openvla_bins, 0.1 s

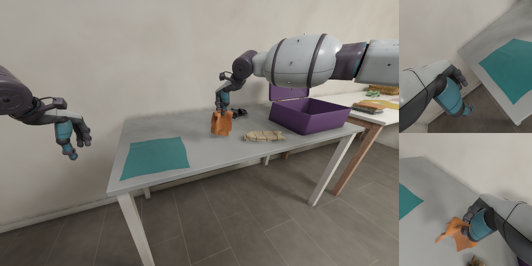R 116 -108 734, 0 88 47, -34 -44 83, 0, tips 22 51 151, 30 71 154, 7 69 154. L -414 50 494, -1 88 47, 22 46 -86, 56, tips 21 -20 153, 30 -96 155, 5 -96 155. Base. Head -16 28. Camera 1209, 0 -88 -47

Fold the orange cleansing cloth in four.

129 127 129 128 128 128 0 128 128 128 128 128 128 128 128 128 128 128 128 128 128 128 120 128 128 128 128 128 128 128 128 128 127 129 128 128 128
